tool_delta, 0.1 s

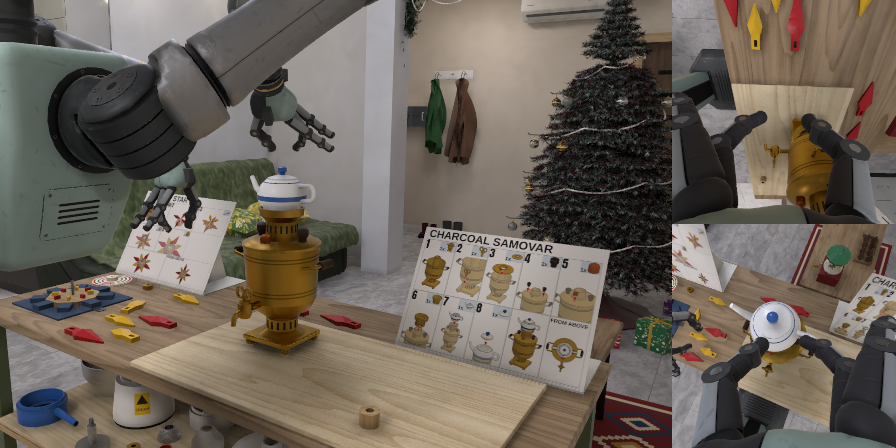R -109 64 1229, 13 77 63, 99 -3 -16, 35, tips 0 -27 145, 23 98 133, 0 25 146, -23 102 129. L -366 256 1332, 1 100 -1, 60 0 80, 40, tips 0 30 145, 23 -100 131, 0 -28 146, -23 -100 131. Base. Camera 536, 0 19 98, 100 -1 0

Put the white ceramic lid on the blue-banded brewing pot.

R464519467501500501501t500500500i500505495m500500500r500500501 L499500500500500500499t500500501i500498498m500500500r500498498 B500500500
